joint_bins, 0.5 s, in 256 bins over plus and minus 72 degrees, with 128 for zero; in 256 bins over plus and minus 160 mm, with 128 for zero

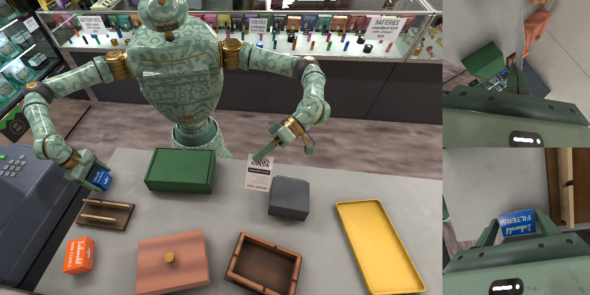R joints 108 64 -98 96 -96 85 -76, 539 -304 873, 4 37 -93, 98 -18 -3, 77. L joints 102 63 -78 85 -63 68 47, 620 263 1028, 34 -81 -48, 64 -17 74, 0. Torso joints 207. Base. Camera 1032 159 1601, -63 0 -78, 7 100 -6

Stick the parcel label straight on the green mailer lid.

128 128 128 128 128 128 128 159 128 128 128 128 128 128 128 0 128 128 128 128
